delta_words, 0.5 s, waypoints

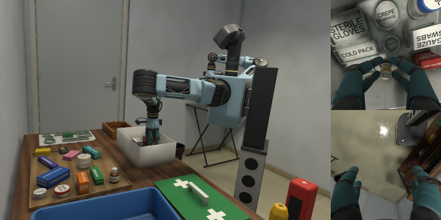R 320 112 1481, 0 100 0, -47 0 -88, 112, tips 19 -66 131, 19 66 131, -19 66 131, -19 -66 131. L -39 381 1045, 4 100 2, -28 -1 96, 12, tips 19 15 130, 19 -13 129, -19 -20 131, -19 20 131. Base. Camera 439, 2 19 98, 100 -8 0

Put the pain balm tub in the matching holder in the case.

R near 1 L down 2 tipaway 0 close 1t500502500i500497501m500504499r500496499 B500500500
